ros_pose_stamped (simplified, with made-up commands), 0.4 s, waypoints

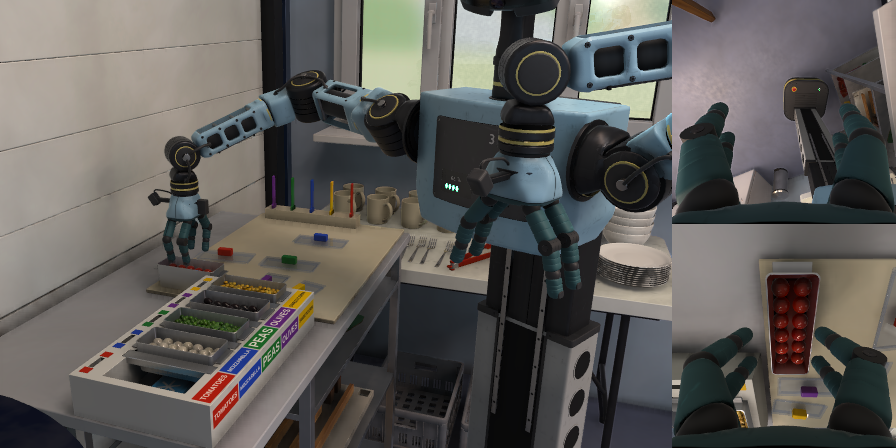R 318 -621 103, 0 0 -100, -87 -50 0, 64, tips 18 -40 131, 19 40 131, -19 40 131, -19 -40 131. L 347 220 338, 0 0 -100, 0 -100 0, 112, tips 19 66 131, 19 -66 131, -19 -66 131, -19 66 131. Base. Camera 965 608 619, -63 -71 -32, -75 66 1
right_pose: {position: {x: 0.3175, y: -0.6215, z: 0.1030}, orientation: {x: 0.866, y: -0.500, z: 0.000, w: 0.000}}
right_gripper: {position: 0.0640}
right_thumb: {thumb_x: 0.0185, thumb_y: -0.0402, thumb_z: 0.1310}
right_index: {index_x: 0.0186, index_y: 0.0399, index_z: 0.1311}
right_middle: {middle_x: -0.0186, middle_y: 0.0402, middle_z: 0.1313}
right_ring: {ring_x: -0.0186, ring_y: -0.0400, ring_z: 0.1313}
left_pose: {position: {x: 0.3467, y: 0.2196, z: 0.3384}, orientation: {x: -1.000, y: 0.000, z: 0.001, w: 0.000}}
left_gripper: {position: 0.1117}
left_thumb: {thumb_x: 0.0186, thumb_y: 0.0661, thumb_z: 0.1310}
left_index: {index_x: 0.0186, index_y: -0.0661, index_z: 0.1310}
left_middle: {middle_x: -0.0186, middle_y: -0.0661, middle_z: 0.1310}
left_ring: {ring_x: -0.0186, ring_y: 0.0661, ring_z: 0.1310}
base: {forward: 0.0000, left: 0.0000, turn_left: 0.000}

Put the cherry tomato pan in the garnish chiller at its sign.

right_pose: {position: {x: 0.3115, y: -0.6292, z: 0.0657}, orientation: {x: 0.864, y: -0.504, z: 0.000, w: 0.004}}
right_gripper: {position: 0.0644}
right_thumb: {thumb_x: 0.0184, thumb_y: -0.0404, thumb_z: 0.1310}
right_index: {index_x: 0.0186, index_y: 0.0402, index_z: 0.1310}
right_middle: {middle_x: -0.0186, middle_y: 0.0399, middle_z: 0.1313}
right_ring: {ring_x: -0.0186, ring_y: -0.0397, ring_z: 0.1312}
left_pose: {position: {x: 0.3468, y: 0.2200, z: 0.3383}, orientation: {x: -1.000, y: 0.000, z: 0.001, w: 0.000}}
base: {forward: -0.0001, left: -0.0001, turn_left: 0.000}
